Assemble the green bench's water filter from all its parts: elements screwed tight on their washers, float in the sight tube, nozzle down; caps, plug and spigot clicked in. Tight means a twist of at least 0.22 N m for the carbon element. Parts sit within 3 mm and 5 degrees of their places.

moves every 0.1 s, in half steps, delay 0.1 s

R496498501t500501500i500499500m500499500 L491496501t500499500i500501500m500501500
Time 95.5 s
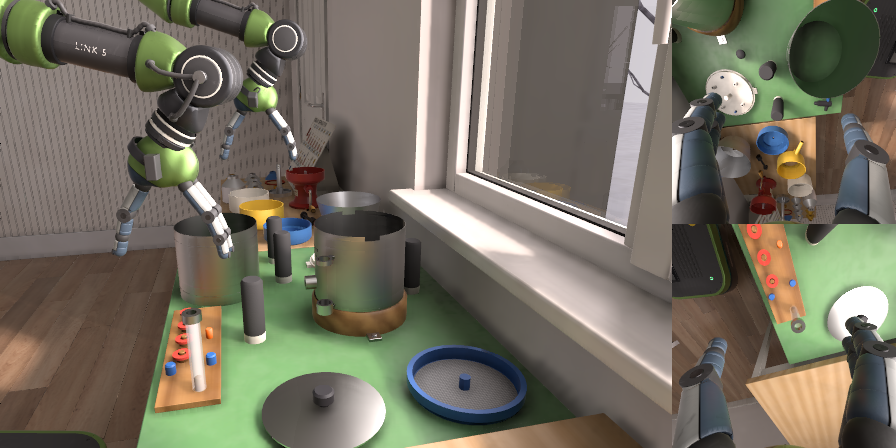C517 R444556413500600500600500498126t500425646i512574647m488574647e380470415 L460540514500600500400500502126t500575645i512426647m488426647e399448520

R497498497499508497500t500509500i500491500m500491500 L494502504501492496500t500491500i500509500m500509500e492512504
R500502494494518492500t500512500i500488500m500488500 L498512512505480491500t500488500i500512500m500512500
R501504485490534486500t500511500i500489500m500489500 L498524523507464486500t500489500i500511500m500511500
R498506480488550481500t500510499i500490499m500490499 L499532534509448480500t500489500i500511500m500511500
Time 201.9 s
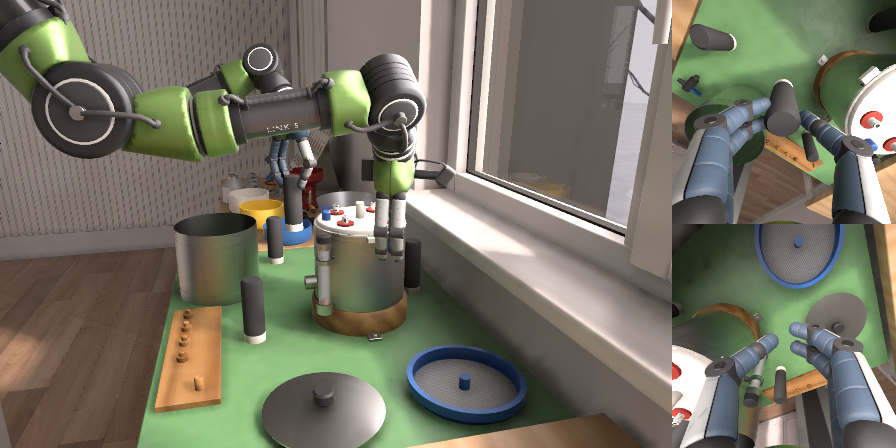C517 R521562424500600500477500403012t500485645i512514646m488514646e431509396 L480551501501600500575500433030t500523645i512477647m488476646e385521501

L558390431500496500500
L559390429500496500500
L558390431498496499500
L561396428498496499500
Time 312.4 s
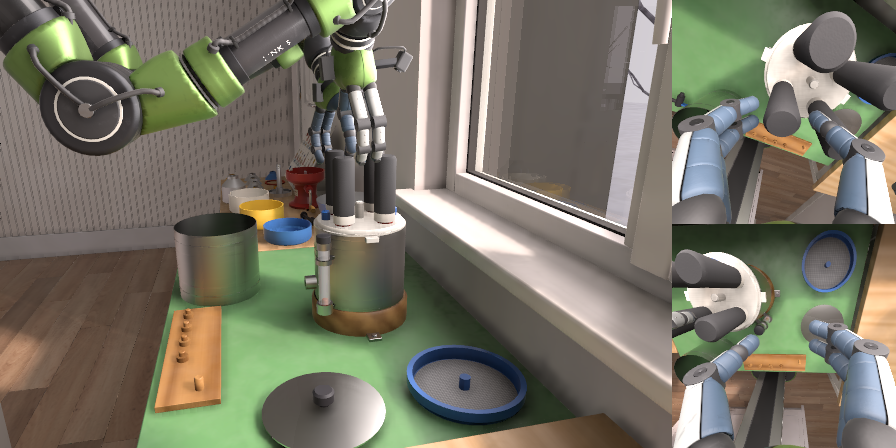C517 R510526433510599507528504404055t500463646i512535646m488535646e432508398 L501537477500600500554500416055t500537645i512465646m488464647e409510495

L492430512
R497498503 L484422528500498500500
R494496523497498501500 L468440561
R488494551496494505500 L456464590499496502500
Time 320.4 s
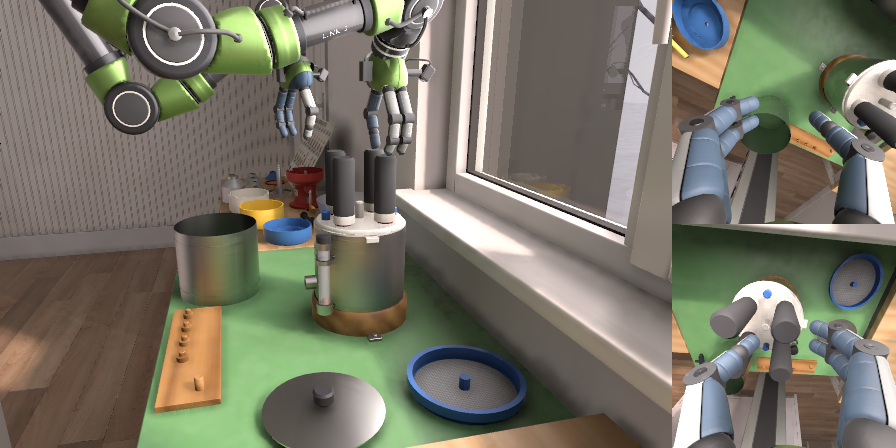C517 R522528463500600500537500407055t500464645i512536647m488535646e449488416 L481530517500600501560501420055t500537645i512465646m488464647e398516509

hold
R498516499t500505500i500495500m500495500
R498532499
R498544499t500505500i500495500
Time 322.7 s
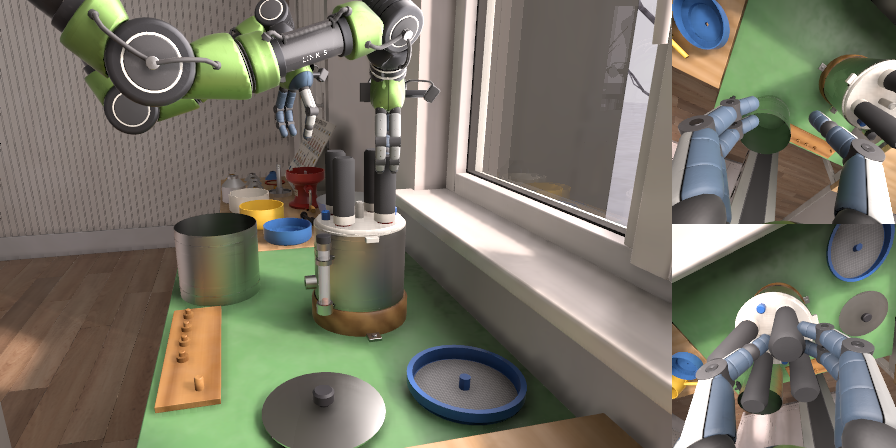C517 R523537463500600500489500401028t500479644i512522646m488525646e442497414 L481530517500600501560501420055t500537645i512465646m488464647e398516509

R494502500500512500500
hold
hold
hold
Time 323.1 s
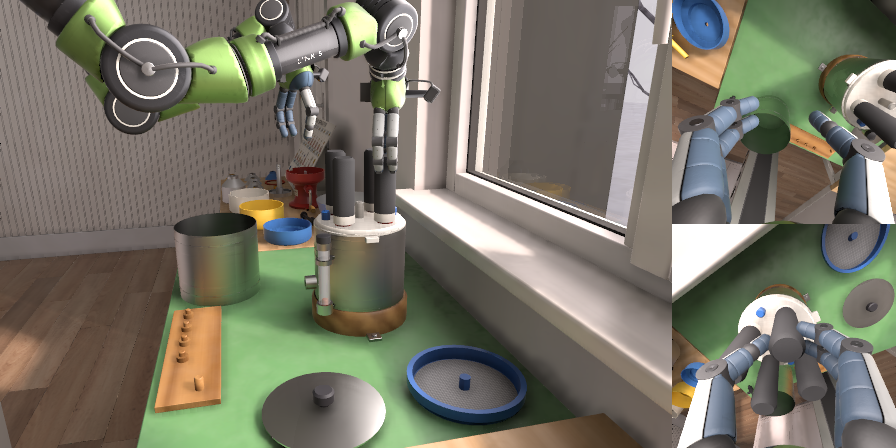C517 R523537463501600500480500402028t500479644i512522646m488525646e440498414 L481530517500600501560501420055t500537645i512465646m488464647e398516509

R494504500502518501500
R494504500502530501500
R494504500502538501500
R494504500499538502500
R492504499499528502500
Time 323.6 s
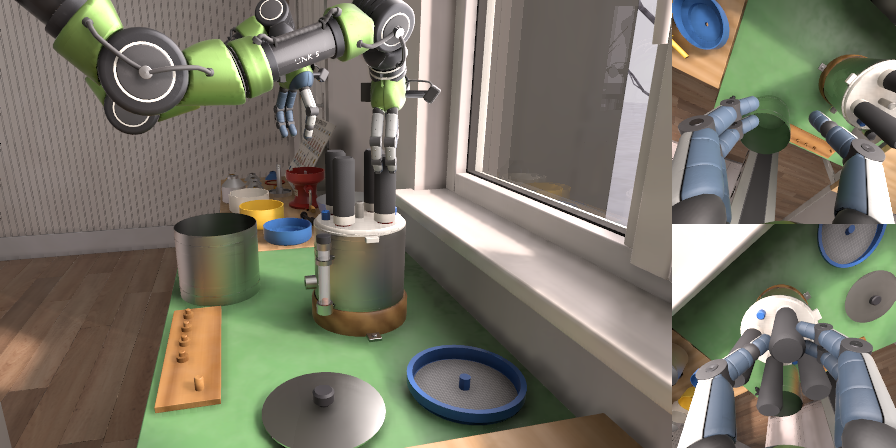C517 R523537463501600500470500404028t500479644i512521646m488525646e439499414 L481530517500600501560501420055t500537645i512465646m488464647e398516509

R491504501
R489502502502510501500i500484494m500476492
hold
hold
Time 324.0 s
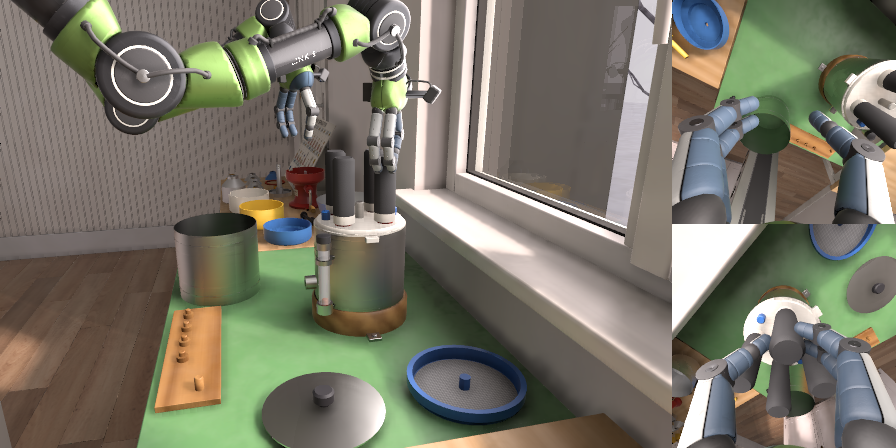C517 R524537463501600500460500408027t500479644i512520646m488526646e438500414 L481530517500600501560501420055t500537645i512465646m488464647e398516509

hold
Rt500512496i500492498m500487497 L477512500496502501500t500495500i500504501m500505500
Rt500499500i500500501m500499500 L453528501491504501500
Rt500499500i500502500m500501500 L421548502485506499500t500495500i500505500m500505500
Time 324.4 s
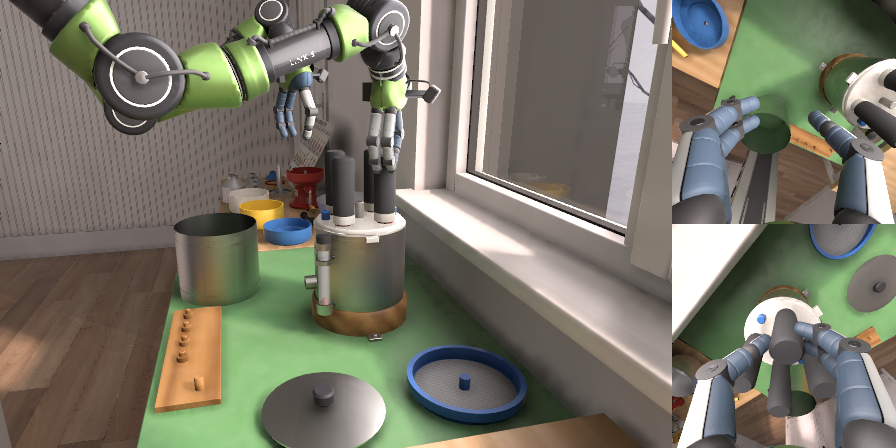C517 R524537463501600500460500409028t500478644i512520646m488526646e438500414 L480531517500600500559500419051t500535646i512466647m488466647e397516509

R489500502t500498500i500503500m500502500 L399562503482508498500t500495500i500505500m500506500
R489482502t500497500i500504500m500503500 L382574503477508494500t500495500i500506500m500506500
R491458501t500492500i500511500m500507500 L376580503475506493500t500494499i500505499m500505499
R504438489500504500500t500487501i500514500m500508500 L374582503472504488500t500498500i500503500m500502500
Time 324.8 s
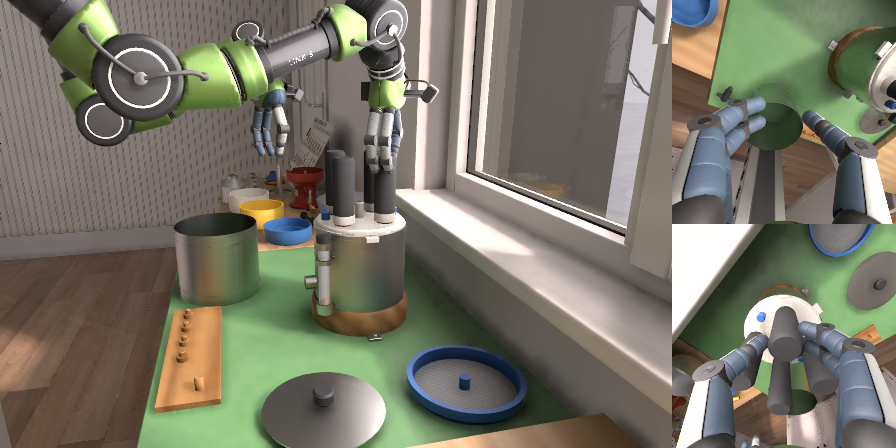C517 R523536463500600500459500409036t500474645i512525647m488529647e437501414 L464541517501599490556491418039t500529646i512472647m488473647e383521507

R519438469500508500500t500490501i500514500m500505500 L375584501472502484500i500501500
R540474440500512500500i500506500 L373584500471498479500
R551512414499514502500i500501500m500501500 L375584499472494477500
R550544394499518502500i500498500 L378580498473490474500
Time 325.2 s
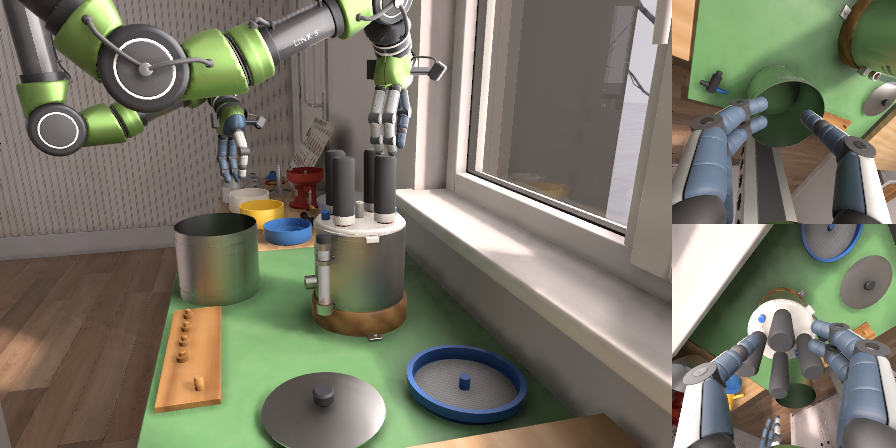C517 R526528458500600500455500411056t500464646i512537647m488535647e440498413 L444554518511596474554472420036t500527645i512474647m488474647e362525500

R536556385500518500500 L389574497475490474500
R504562385501520498500 L408560497481490476500
R476562388501518498500 L431544497487492483500
R451558398498516499500 L458526498493494489500
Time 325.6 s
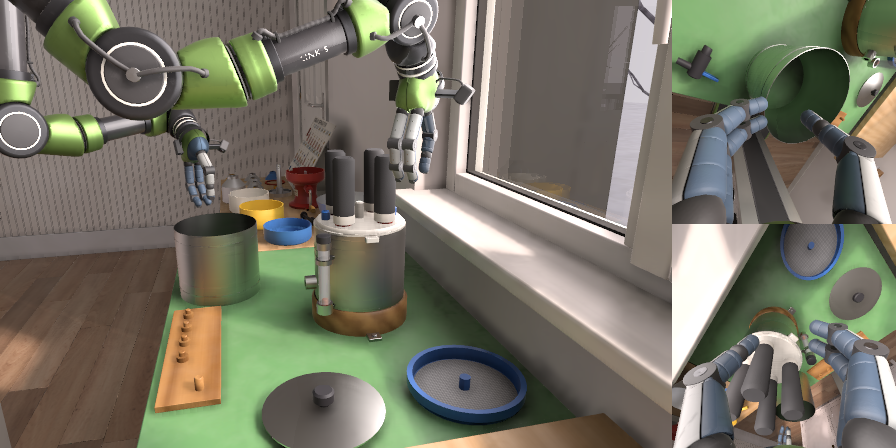C517 R532537440500600501446500416055t500463646i512536647m488535647e441500405 L428566517526589462552454428036t500527646i512474647m488474647e349524486

R441552409498514499500
R444540430498512499500 L492504499
R455530448500510500500
R472516471
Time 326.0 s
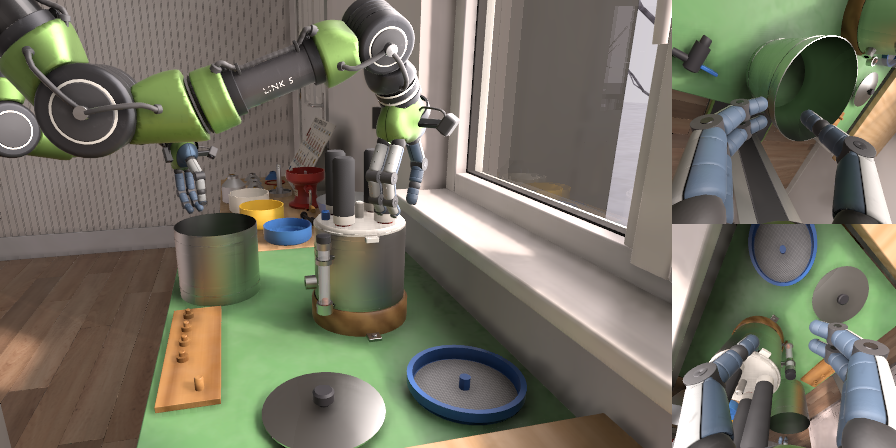C517 R523545426501600500440500420055t500463646i512536647m488535647e431509398 L424568517530587461552451430036t500527646i512474647m488474647e347523482

R486508485
hold
hold
hold
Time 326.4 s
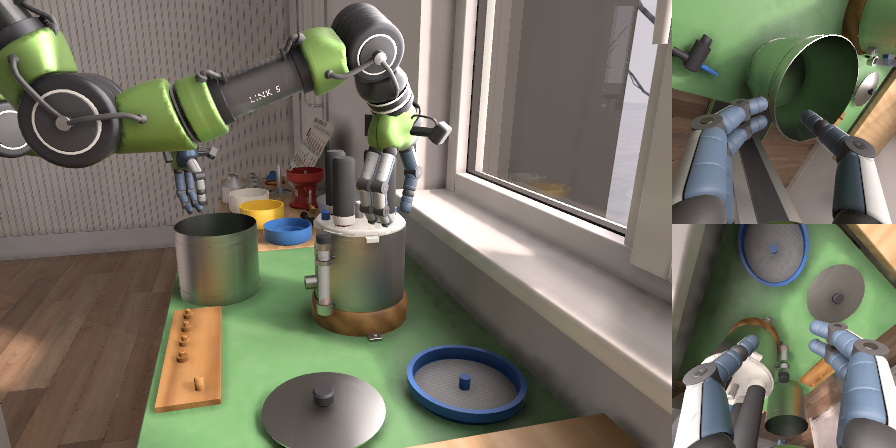C517 R521547423500600500438500422055t500463646i512536647m488535647e427512396 L424568517529587461552451430036t500527646i512474647m488474647e347523481

hold
hold
hold
L497500503
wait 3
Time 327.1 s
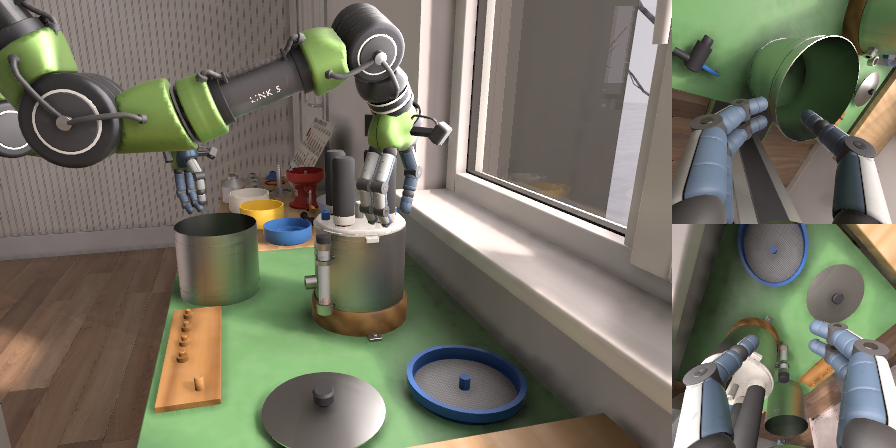C517 R521547423500600500438500421055t500463646i512536647m488535647e427512396 L424568517529587461552451430036t500527646i512474647m488474647e347523482

hold
L498514499t500495500i500505500m500506500
L500530500
L500544500t500495500i500505500m500506500
L499550502t500495500i500505500m500506500
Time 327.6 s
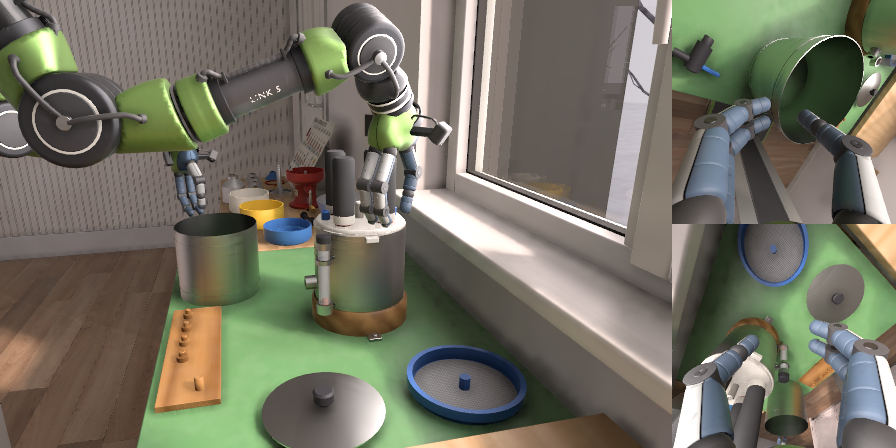C517 R521547423500600500438500421055t500463646i512536647m488535647e427512396 L424571517529587461552451430028t500523646i512478647m488479647e348523482

L499550502t500495500i500505500m500506500
L499550502t500495500i500505500m500506500
L499546502t500495500i500505500m500506500
L497542501500500500500t500495500i500505500m500506500
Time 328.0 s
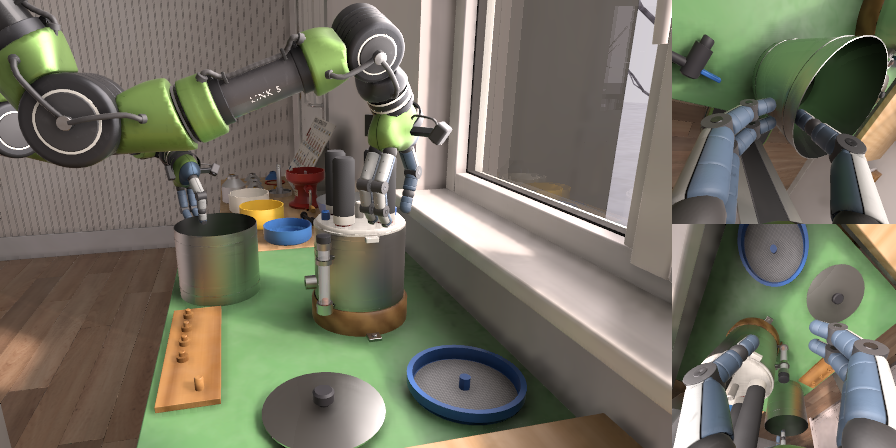C517 R521547423500600500438500421055t500463646i512536647m488535647e427512396 L424579517529587461552451430016t500517646i512483647m488485647e348523483

L498528499t500495500i500505500m500506500
Lt500495500i500505500m500506500
L498504499t500500499i500505500m500506500
Lt500501500i500505500
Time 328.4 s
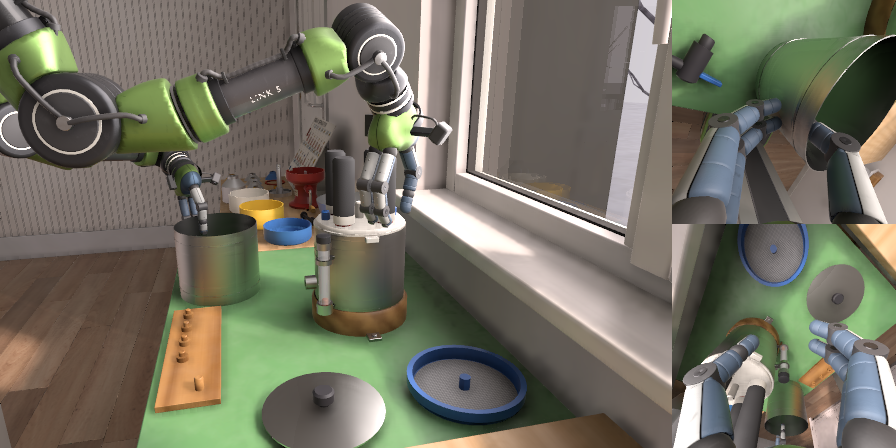C517 R521547423500600500438500421055t500463646i512536647m488535647e427512396 L425584517529587461552451430006t500513646i512489647m488492647e349523484

Li500505500
Lt500495498i500503499m500504498
Lt500485493i500509495m500511494
Lt500476487i500515491m500518490
Lt500475486i500516491m500519489
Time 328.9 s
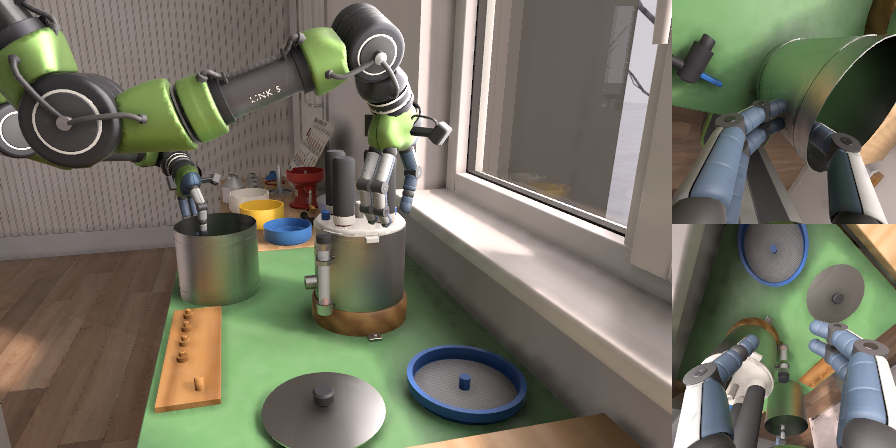C517 R521547423500600500438500421055t500463646i512536647m488535647e427512396 L424584517529587461552451430000t500512645i512495645m488495646e349523484

L498494499t500476487
L498472499m500519490
L498442499499502497500
L498404499499504497500
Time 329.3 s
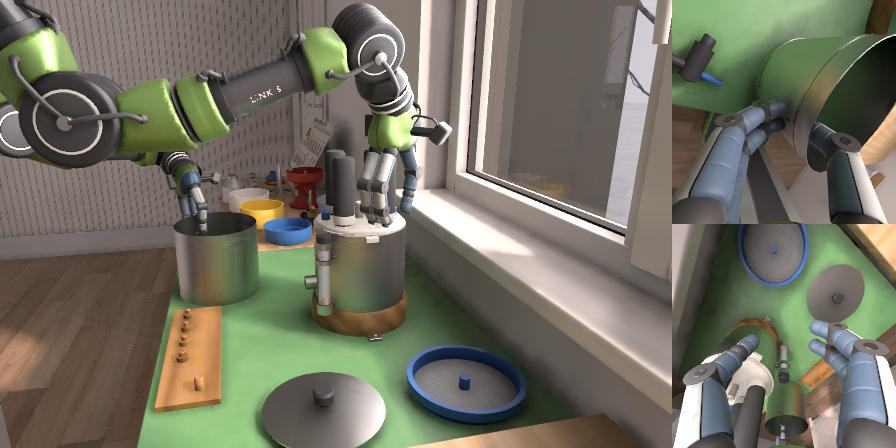C517 R521547423500600500438500421055t500463646i512536647m488535647e427512396 L424582517529588462553452430000t500512644i512495645m488495646e349523484

L498378499497506497500
L497358501496506499500
L500350500497506497500
L501348496498502495500
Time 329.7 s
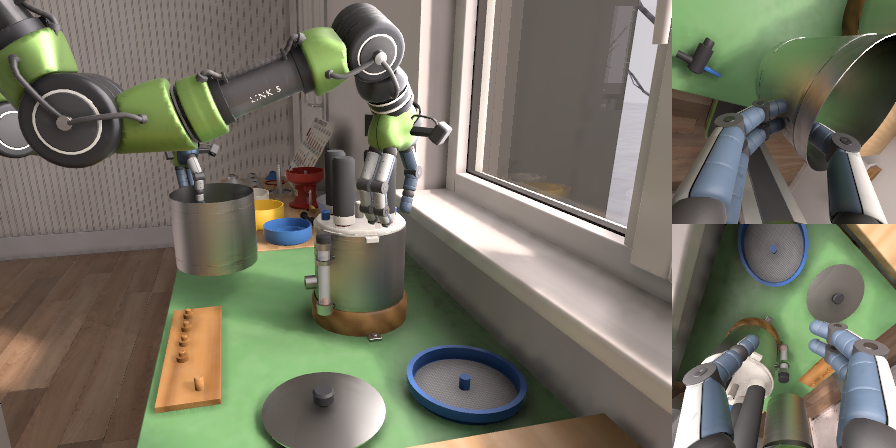C517 R521547423500600500438500421055t500463646i512536647m488535647e427512396 L424564518528588461551452428000t500512644i512495645m488495646e348523483

L506350489496498494500
L514354479496500494500
L525358466495506496500
L538366452496512499500
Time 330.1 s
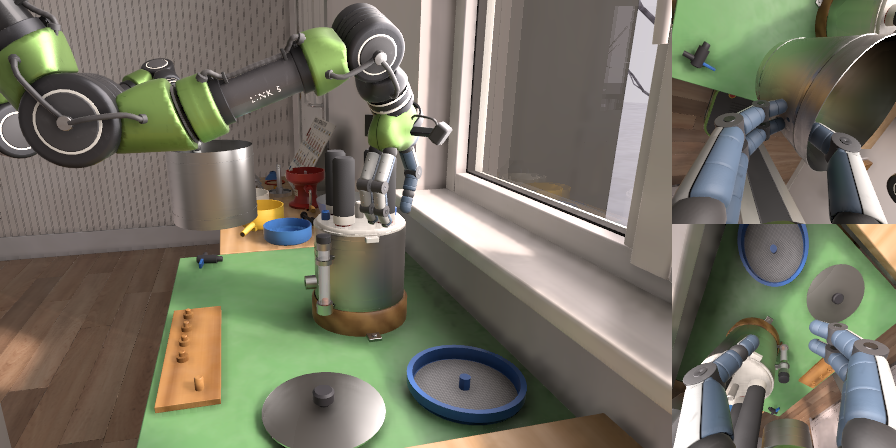C517 R521547423500600500438500421055t500463646i512536647m488535647e427512396 L427537515529587461549451428000t500512644i512495645m488495646e350524486

L550374441497516501500
L563384435497516501500
L576392435497514501500
L589400440496512499500
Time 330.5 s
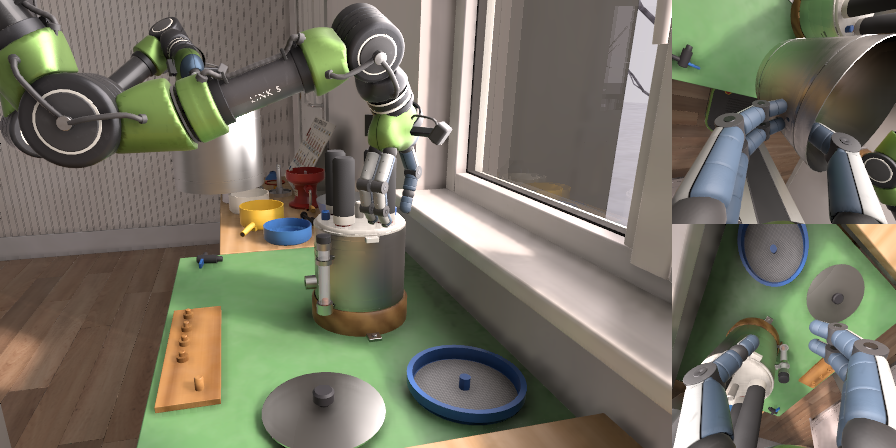C517 R521547423500600500438500421055t500463646i512536647m488535647e427512396 L434520507524588459545452424000t500511644i512495645m488495646e355525494

L601408446497510497500
L614418457495510496500
L624428467497510497500
L630434473497510497500
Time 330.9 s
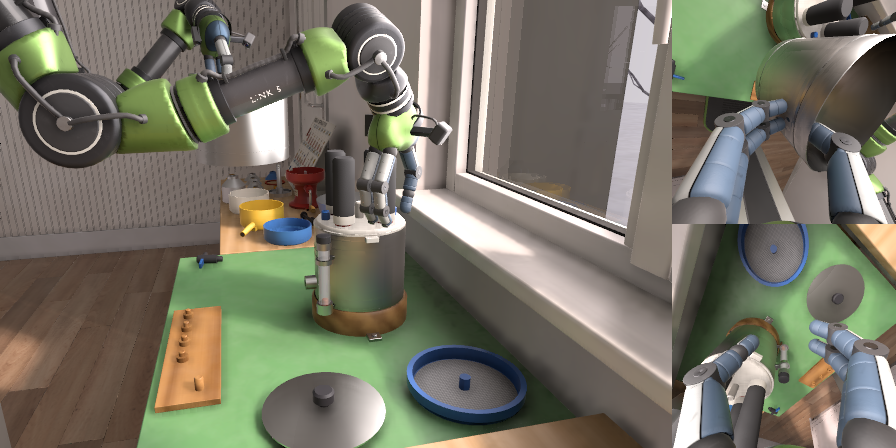C517 R521547423500600500438500421055t500463646i512536647m488535647e427512396 L453505498521588457539453421000t500511644i512495645m488495646e378522507

L635438477497510497500
L636440480497510497500
R496498499 L636442482497510497500
L636442482497510497500
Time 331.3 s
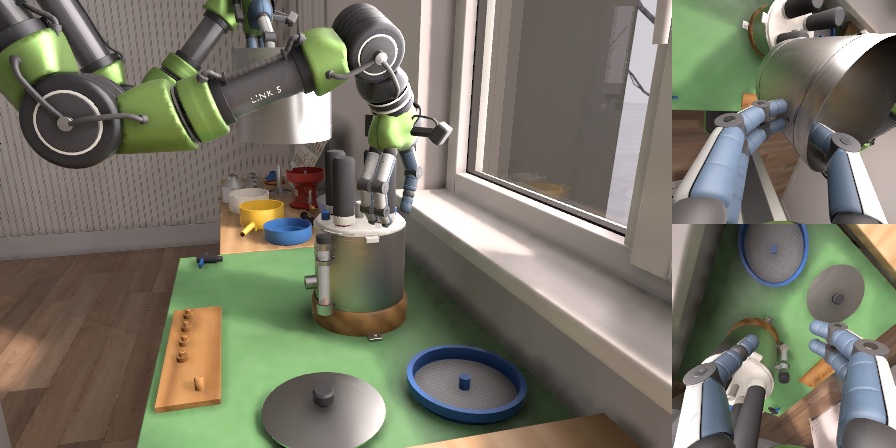C517 R521547423500600500438500421055t500463646i512536647m488535647e427512396 L472497495518588456535453419000t500511644i512495645m488495646e394517511

L636444482497510497500
L638452482497510497500
L631470482497510497500
L600516486497508497500
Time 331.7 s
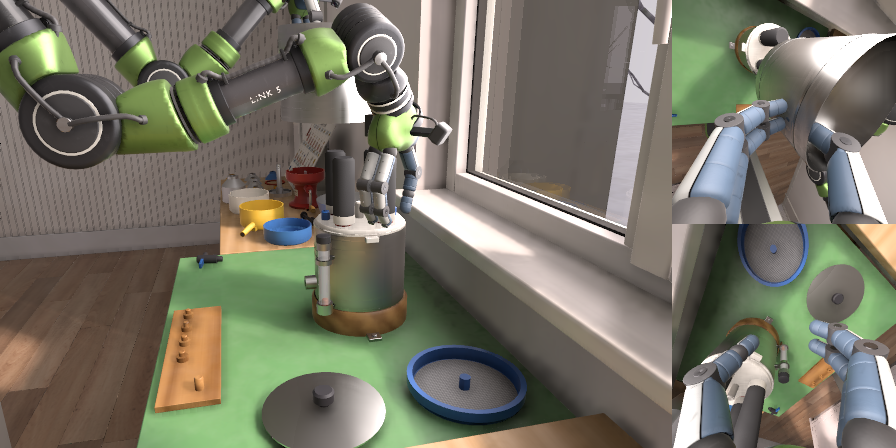C517 R521547423500600500438500421055t500463646i512536647m488535647e427512396 L494489492515588455530452417000t500511644i512495645m488495646e414505514

L562558492499506497500
L529578497499504497500
L508570501499504497500
L501544503
